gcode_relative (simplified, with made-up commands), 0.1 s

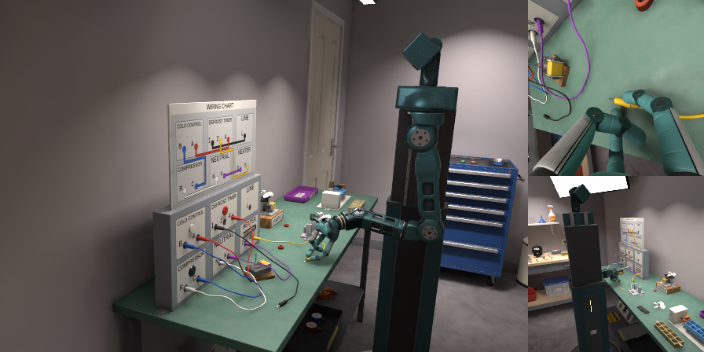R 217 -347 878, 44 -47 -77, -52 56 -64, 30, tips 0 29 106, 18 10 153, -17 10 152. Base. Camera 1639 91 1504, -89 -40 -21, -42 91 3

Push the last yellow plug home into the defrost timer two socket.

G91 G1 X0.4 Y-0.5 Z-3.3 A0.0 B0.0 C0.0 S29.4
